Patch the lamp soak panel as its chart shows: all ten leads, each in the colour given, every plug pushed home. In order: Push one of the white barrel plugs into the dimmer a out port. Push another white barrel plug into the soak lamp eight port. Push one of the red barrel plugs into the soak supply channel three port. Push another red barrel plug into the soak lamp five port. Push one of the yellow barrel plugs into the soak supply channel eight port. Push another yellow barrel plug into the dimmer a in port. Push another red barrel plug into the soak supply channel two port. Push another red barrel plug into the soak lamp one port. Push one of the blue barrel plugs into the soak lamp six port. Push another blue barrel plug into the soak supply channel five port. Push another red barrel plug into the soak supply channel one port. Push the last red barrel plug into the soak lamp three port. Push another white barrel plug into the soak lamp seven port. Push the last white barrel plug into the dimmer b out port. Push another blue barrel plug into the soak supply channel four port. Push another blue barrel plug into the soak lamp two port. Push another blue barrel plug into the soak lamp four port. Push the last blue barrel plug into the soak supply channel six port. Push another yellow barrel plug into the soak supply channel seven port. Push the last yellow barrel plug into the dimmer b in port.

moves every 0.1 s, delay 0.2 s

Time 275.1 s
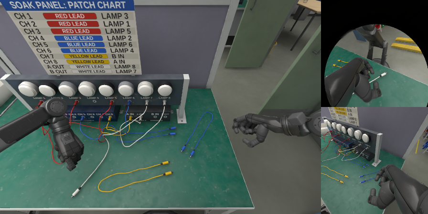C547 R568616316453586480470506595013t517527606i517567608m506543574r490540566l479539560e635572234 L410643303475592468421500561013t518473606i517433608m506457574r490460566l479461560e376585268 E500547

B503490501
hold
hold
hold
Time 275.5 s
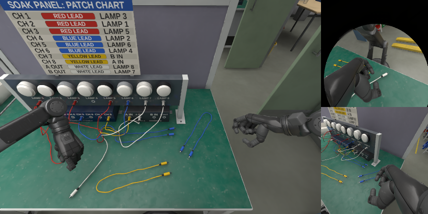C547 R569616316454586480470506595013t517527606i517567608m506543574r490540566l479539560e636572234 L410643303476592468421500561013t518473606i517433608m506457574r490460566l479461560e377585268 E500547

hold
hold
hold
hold
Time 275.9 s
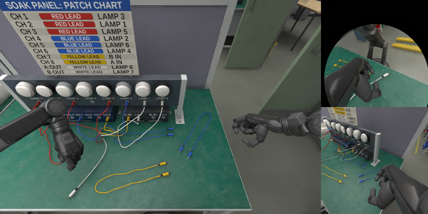C547 R568616316453586480469506595013t517527606i517567608m506543574r490540566l479539560e635572234 L410643303475592468421500561013t518473606i517433608m506457574r490460566l479461560e376585268 E500547

L501506492
L500513482
L499521472
L500526468500501500500
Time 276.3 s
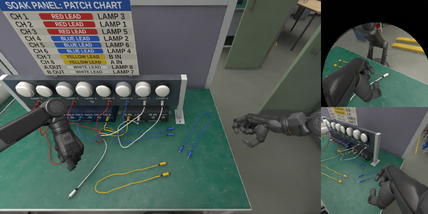C547 R568616316453586480470506595013t517527606i517567608m506543574r490540566l479539560e635572234 L410644302475592468421500561013t518473606i517433608m506457574r490460566l479461560e376585267 E500547

L500532473
L501534483
L501530493
L500523498
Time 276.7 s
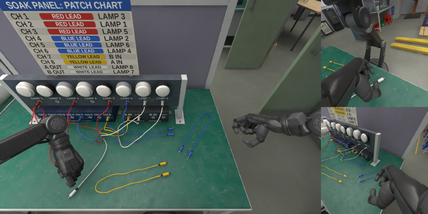C547 R568616316453586480470506595013t517527606i517567608m506543574r490540566l479539560e636572234 L410655291475591468421500562013t518473606i517433608m506457574r490460566l479461560e374587261 E500547

L500512500
hold
hold
hold
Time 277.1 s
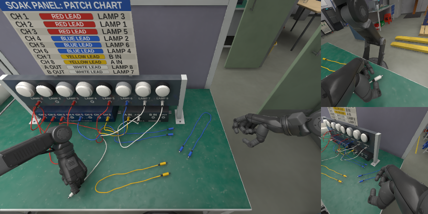C547 R568616316453586480470506595013t517527606i517567608m506543574r490540566l479539560e635572234 L410664289475591468421500562013t518473606i517433608m506457574r490460566l479461560e375590260 E500547

hold
L502508497500499500500
L504517495
L505521495500499500500
L503517497500499500500
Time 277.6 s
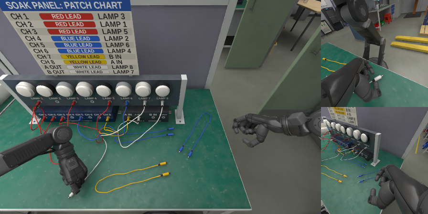C547 R568616316453586480470506595013t517527606i517567608m506543574r490540566l479539560e635572234 L410666289475591468421500561013t518473606i517433608m506457574r490460566l479461560e376591260 E500547

L502513498
L500510499
L500505500
hold
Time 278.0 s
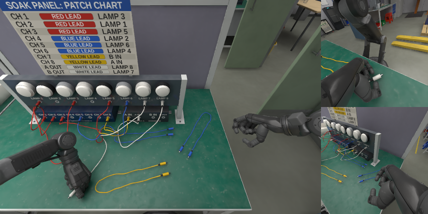C547 R568616316453586480470506595013t517527606i517567608m506543574r490540566l479539560e635572234 L412673287475591467420500560013t518473606i517433608m506457574r490460566l479461560e378595260 E500547

Lt499500501
hold
Lt499498501i500502501
Lt499495501i500504501
hold
Lt499496500i500505500
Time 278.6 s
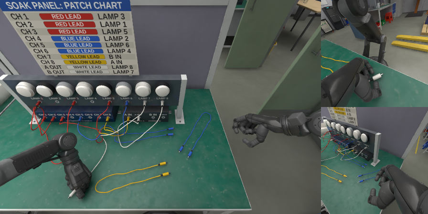C547 R568616316453586480470506595013t517527606i517567608m506543574r490540566l479539560e635572234 L412674287475591468420500560013t518473606i518434607m506457574r490460566l479461560e378595261 E500547

Li500505500
Lt499498500
Lt499498501i500504501
Lt499497501i500504501
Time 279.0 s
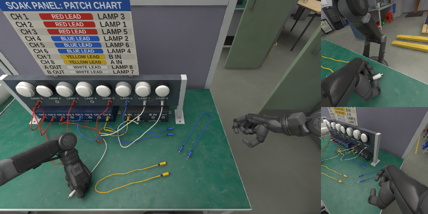C547 R568616316453586480470506595013t517527606i517567608m506543574r490540566l479539560e635572234 L412674287475591468420500560005t519468606i518439607m506457574r490460566l479461560e378595261 E500547

Lt499500501i500504501
Lt500494497i501505497m500500499r500500499l500499499
Lt501486492i503511492m500500497r500500497l500500497
Lt502480488i504516488l501500497
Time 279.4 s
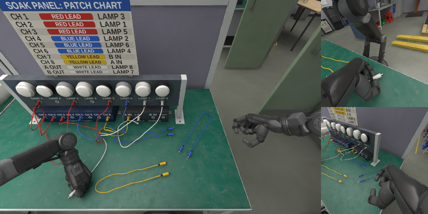C547 R568616316453586480470506595013t517527606i517567608m506543574r490540566l479539560e635572234 L412674287476591468420500560002t519467606i518443608m506457574r490460566l479461560e378595261 E500547

L499501500t501482490i501516489m500500497r500500497l501500497
L500496499500499500500t501481490i499517489m500500497r500500497l501499497
L501489500500498501500t502482491m500500497
L501480501500495501500t503484491i503516491m500500497r500500497l500500498
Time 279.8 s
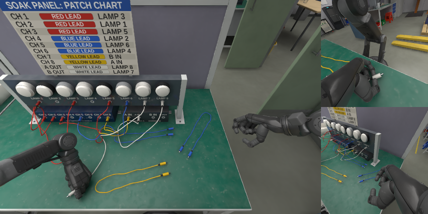C547 R568616316453586480470506595013t517527606i517567608m506543574r490540566l479539560e635572234 L412674287475591468420500560000t518464604i520444606m507456571r490460563l479461557e378595260 E500547

L501473502501490502500t503488494i502512494m500500497l500500498
L501468502502483504500t502492496i501508496m500500497r500499497l500500498
L502466503503477506500m500500497r500499497l500499498
L503467503503474507500t501492496m500500497
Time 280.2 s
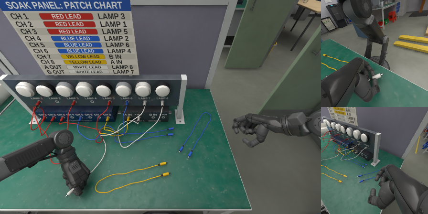C547 R568616316453586480470506595013t517527606i517567608m506543574r490540566l479539560e635572234 L412669287476591467417499556000t518464605i519444607m507456567r490460560l479460554e375591258 E500547

L503470503502473507500t501491496i502509495m500499498r500499498l500499499
L503473503501472507500t501492496i502508495l500499499
L505475505501472507500t502491495i502509495r500499499
L508478506500473508500t501492496i501508496m500499500r499498499
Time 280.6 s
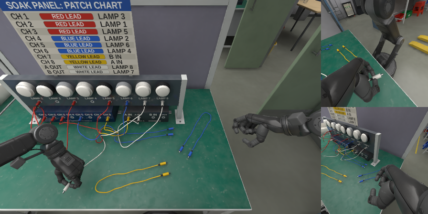C547 R568616316453586480470506595013t517527606i517567608m506543574r490540566l479539560e635572234 L414654288480591463403487522000t518465606i519444607m507456563r490459557l478459551e369581252 E500547

L512480509499473508500t502491496i501509495
L516482511499473507500t501491496
L520484514498472507500t501492496i501508495e499492503
L524486517497472507500
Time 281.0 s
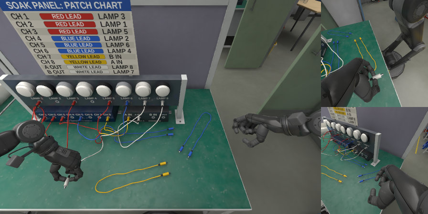C547 R568616316453586480470506595013t517527606i517567608m506543574r490540566l479539560e636572234 L416646290485589457403478489001t518465606i519444607m507455563r490457556l478458551e365573247 E500547

L528488519496472507500t502491495
L532490520496472506500t502492496i502507496
L535492522495472506500t502491496i502508496
L537494524494473506500t501488494i502510494
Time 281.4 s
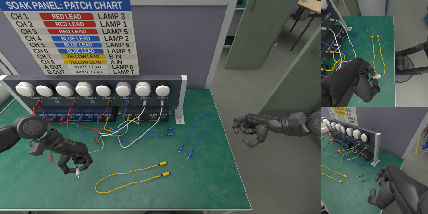C547 R568616316454586480470506595013t517527606i517567608m506543574r490540566l479539560e635572234 L427639297495586449420466450001t518465606i519444607m507455563r490457556l478458551e366573249 E500547

L541495526494473505500t501491496i501509495
L543496527494473504500t501489495i501511494
L546497528494472504500t502487493i501512492
L547499529493472504500t502485492i501514491
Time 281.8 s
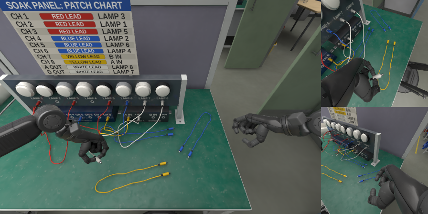C547 R568616316454586480470506595013t517527606i517567608m506543574r490540566l479539560e635571234 L443636306509582443447456428001t518465606i520444607m507455563r490457556l478458551e371581260 E500547

L549500530493472503500t503483490i501516489
L548501530492472501500t503481489i502517488
L545501529492472501500
L541503527493473500500
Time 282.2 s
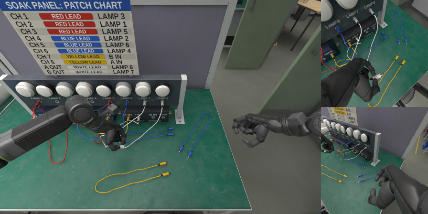C547 R568616316454586480470506595013t517527606i517567608m506543574r490540566l479539560e635571234 L463636318528577443480446418000t518465606i520444607m507455563r490457556l478458551e383590275 E500547

L539503525493473499500
L537505523493472499500
L534506522493472498500
L530508520493472497500e527509511
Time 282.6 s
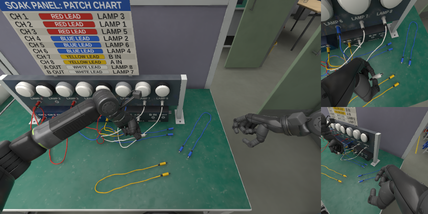C547 R568616316454586480470506595013t517527606i517567608m506543574r490540566l479539560e635571234 L481637329549571449511437423000t518464605i519444607m507455563r490457556l478458551e398597286 E500547

L527509519493472496500
L523510517494472496500
L519512515495472495500t503483491i503515490
L514514513495473495500t503482489i504517488
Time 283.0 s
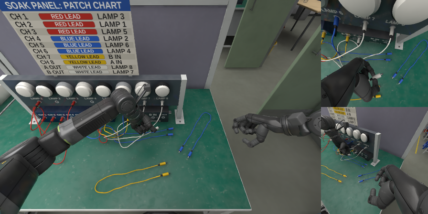C547 R568616316453586480470506595013t517527606i517567608m506543574r490540566l479539560e635571234 L495640339568564465536429440000t518464605i519444607m507455563r490457556l478458551e410601291 E500547

L510515511495473494500t503485492i503514491m500500499
L507517510496472494500t502490495i502510494r500500499l500499499
L505519509497472493500t502493497i502507496
L504520510497472493500t500491496i501509496
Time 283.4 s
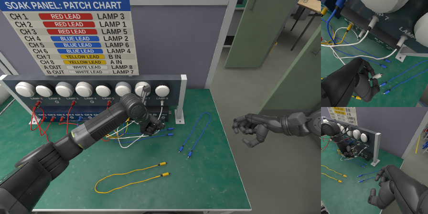C547 R568616316453586480470506595013t517527606i517567608m506543574r490540566l479539560e635571234 L502645346582557489550422463000t519464606i519444607m507455563r490457556l478458551e417607289 E500547

L504522512498473493500l500500501e512516488
L504524516499474493500r500500501e515514490
L503526519499477493500t501488494i501512493m500500501
L501523519499483495500t502486493i502513492
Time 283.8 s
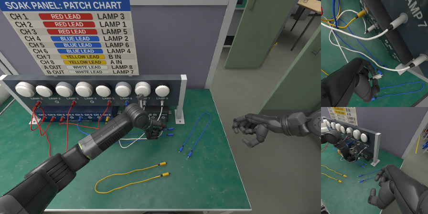C547 R568616316453586480470506595013t517527606i517567608m506543574r490540566l479539560e635571234 L505654351585549520552415487001t518465606i520444608m507455562r490457555l478457550e421614284 E500547

L500517516500490497500t502484491i501515490
L499508510t503482489i502517489
L499503504t503483490i503516490
Lt502487493i502512493m500500499r500499499l501500499
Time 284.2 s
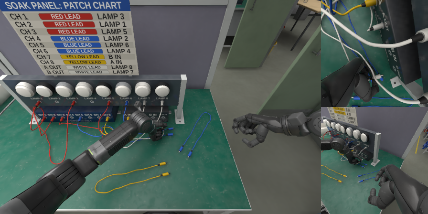C547 R568616316453586480470506595013t517527606i517567608m506543574r490540566l479539560e635571234 L506663360581543540547412500000t517465606i519444608m507455563r490457556l477458551e428618281 E500547

Lt502490495i502509495
Ll501500500
hold
L499499503497500500500
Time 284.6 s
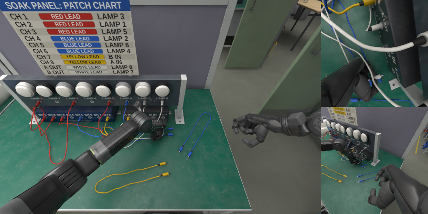C547 R568616316453586480470506595013t517527606i517567608m506543574r490540566l479539560e635571234 L506664361581543541547412500000t517465606i520444608m507455562r490456555l478458550e428618282 E500547

L499499510491500500500
L499498515489499500500
L500498517
L499499514498500500500
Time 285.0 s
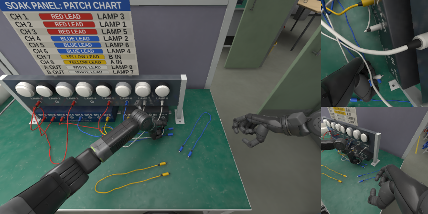C547 R568616316453586480470506595013t517527606i517567608m506543574r490540566l479539560e635571234 L505664363581545539547412505000t517465606i520444608m507455562r490456555l478457550e430617284 E500547

L499499511
L499498507
L499498505501498500500
L499497504502497500500
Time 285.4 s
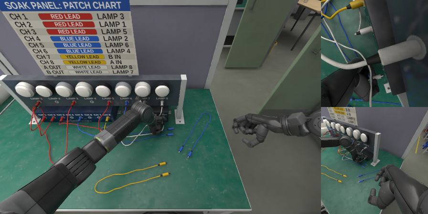C547 R568616316453586480470506595013t517527606i517567608m506543574r490540566l479539560e635571234 L505664368580547536547412510000t517465606i520444608m507455562r490456555l478457550e435613289 E500547

L499497504502496500500t503488493i501512493m500500501r500501500
L499497504502497500500t503486492i501513492
Lt503484491i502515491
Lt504482489i504517489
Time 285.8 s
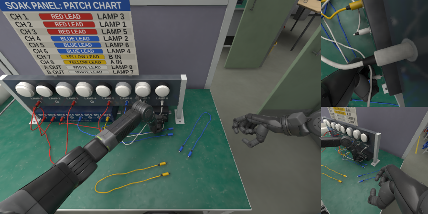C547 R568616316453586480470506595013t517527606i517567608m506543574r490540566l479539560e635571234 L505664370579547539547412511000t516465606i519444608m507455562r490456555l478458550e436613289 E500547

Lt504480488i504518487
Lt504479487i504519486
L498498503501499500500i504519487
L498497504501497500500
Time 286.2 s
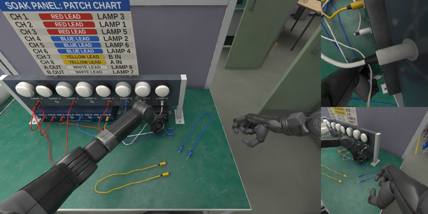C547 R568616316453586480470506595013t517527606i517567608m506543574r490540566l479539560e635571234 L505663370579546540547412510000t516464606i519444608m507455563r490457555l478458550e436613289 E500547

L498497505500497501500
L498497506500498500500
L498497508
L498497509
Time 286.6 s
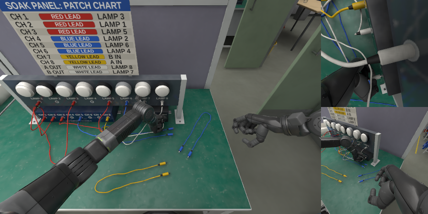C547 R568616316453586480470506595013t517527606i517567608m506543574r490540566l479539560e635571234 L505663371577547542547412512000t515464606i519444608m507455563r490457555l478458550e436613289 E500547

L498496510
L498496511
L499496511
L499496509
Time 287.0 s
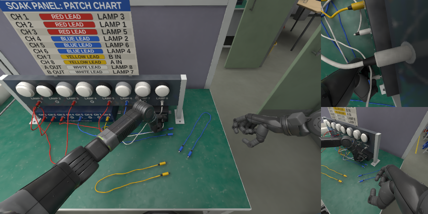C547 R568616316453586480470505595013t517527606i517567608m506543574r490540566l479539560e635571234 L505663372577547543547412512000t513464606i519444608m507455563r490457555l478458550e437613290 E500547

hold
hold
Ri500499499 L499498503t507482489i504518488m500501501r500500501l501501501
Rt500504499i501495498m500500499r500500499l500501499 L499499500t505492495i501507494m500501505r500500503l500500503
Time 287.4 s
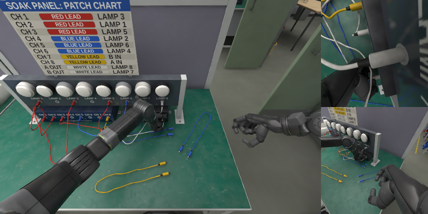C547 R568616316453586480470506595013t517527606i517567608m506543574r490540566l479539560e635571234 L505663373577547543546412512000t513463606i519444608m507455563r490457555l478458550e437612291 E500547

Rt500502500i500498500m500500501r500501500 L499499499t504504501i499495499m500500506r500502508l501502506
Rt500503499i500497499m500500499l500500499 L498499498t503508501i499490500m500501507r500502505
Rt501508497i501493497m500500497r500500498l500500498 L493496491500500501500t503509501i499490501m500500504r500501504l500501503e488501497
Rt500499500i500499500m500501500r500499500l500500501 L487491480500500502500t501509501r500500504l500500502
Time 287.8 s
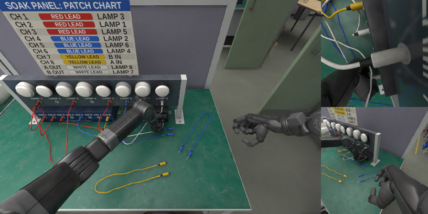C547 R568616316453586480470506595009t517530606i518564607m506543574r490540565l479539559e635571234 L505663372577546543546412511000t515464605i518442607m507456567r490458559l478459554e437613289 E500547

Rt500503500i500496500m500500499r500500499l500500499 L478482471499503504500t501506500i500498500m500500504r500501504
Rt499496502i499504502m500500502r500500501l500500501 L472473466499506506500t500502500i500501500r500500505l500500502
Rr500500501 L468462468500513509500t500498500r500500504
R497500499t500497501 L467454472500519512500r500500503l500501501
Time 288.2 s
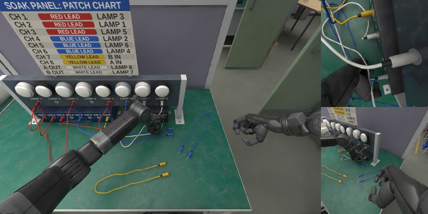C547 R568616316453586480470506595005t518532605i518561606m506544573r490540565l478539559e635571233 L500660366576549542549414511016t518475607i517432608m507456572r490460565l478460558e428614286 E500547

R489504501500503499500 L467450478501524513500r500500499e463473510
R478509503501506499500 L469451481503526513500e465470510
R464514506501509499500 L469457482504527512500r500500498
R454519507501512499500 L470462482505526511500
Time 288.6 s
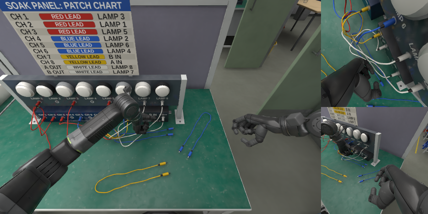C547 R568616316453586480470506595008t517530606i518564607m506543574r490540566l478539559e635572235 L489646355576559528561421501014t518474607i517434608m507456575r490460569l478460559e413608287 E500547

R445522508502514498500 L469468482507526511500r500500499
R442523508502515498500 L469474481508527510500
R441523509502515498500 L469480481509527509500
R441524509502516498500 L470483482510526508500
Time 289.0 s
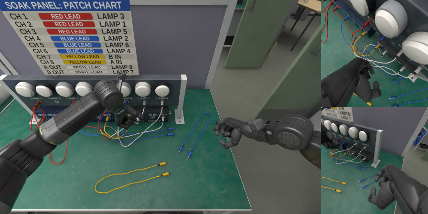C547 R550625319453587489486505599009t517530606i518564607m506543574r490540566l478539559e628591241 L475628345569572504569435468013t518473607i517434608m507456575r490460567l478461559e400598287 E500547

R442524508502516497500 L470487482510526506500
R443523508501516497500 L471490481511525505500
R443524508501515497500 L471492481512525504500
R443524508501515497500 L472492482512526503500
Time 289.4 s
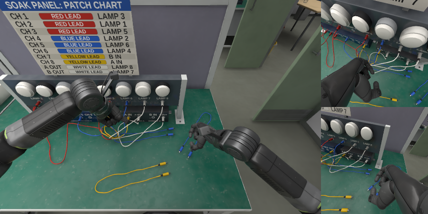C547 R526635323454589501508503600009t517530606i518564607m506543574r490540566l478539559e605617251 L463622337559580490557450435013t518473607i517434608m507456575r490460566l478461559e387590279 E500547

R444525508501515497500 L472493482512526502500
R444525510501515497500 L472493482512526501500
R446527514501514498500e435508508 L472494482512526499500
R451528519501512498500e443500512 L474494482512526498500
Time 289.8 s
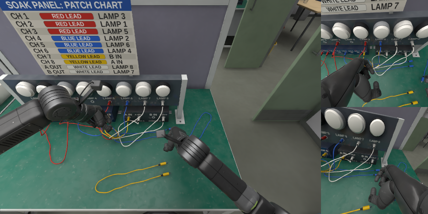C547 R503645328458590511529502596009t517530606i518564607m506543574r490540566l478539559e576630255 L451619330550585484531465412013t518473607i517434608m507456575r490460566l478461559e374583265 E500547

R462528525500509498500 L474494482512526497500
R473526528500506499500e469491521 L475494483512525496500
R484521525e487489525 L477495486510522495500
R492516520e497490524 L481496488508519495500
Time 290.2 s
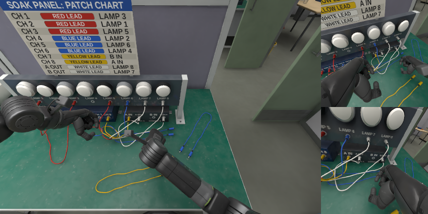C547 R483656335463591518544500590009t517530606i518564607m506543574r490540566l478539559e553632260 L440617322546587481496481402013t518473607i517434608m507456575r490460566l478461559e365569247 E500547

R499509512e500494514 L489497493505512497500
Re500498506
hold
hold
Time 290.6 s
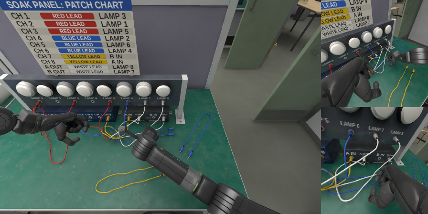C547 R478663344464591519547500588009t517530606i518564607m506543574r490540566l478539559e549628268 L431616317546587480470494405013t518473607i517434608m507456575r490460566l478461559e363557238 E500547

R501499500 L501499500
hold
R502499500
R502499501
hold
